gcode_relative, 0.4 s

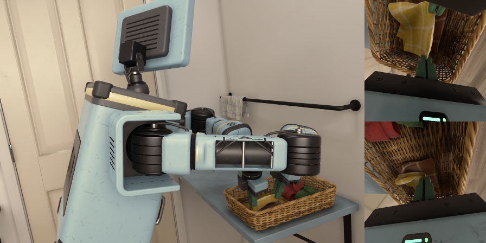R 517 -82 877, -17 27 -95, -6 -96 -26, 2. L 414 -81 876, 12 27 -96, -4 -96 -27, 2. Base. Camera -109 -891 1352, 35 92 -17, 92 -37 -13

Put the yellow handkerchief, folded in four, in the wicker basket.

T1 G91 G1 X-1.0 Y-8.5 Z-19.5 A-1.0 B-0.1 C0.0 S0.0
T2 G91 G1 X0.0 Y-8.5 Z-19.8 A-0.9 B-0.2 C0.0 S0.0
